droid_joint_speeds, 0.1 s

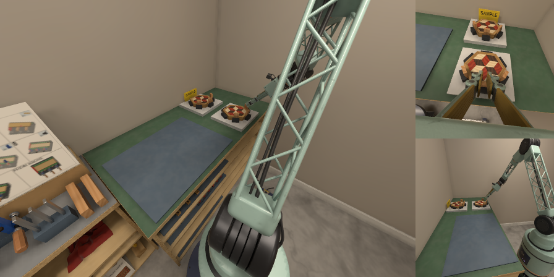R joints 83 33 104 56 53 -121, 351 -740 150, 67 -1 -75, -1 -100 0, 13. Torso joints 23. Base. Head -52 41. Camera 32 143 601, 47 -59 -66, -79 -62 0

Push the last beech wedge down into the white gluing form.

[0.01, -0.14, -0.13, -0.14, 0.19, 0.28, 0.70, 0.000, 0.000, 0.000, 0.00, 0.00, 0.00]
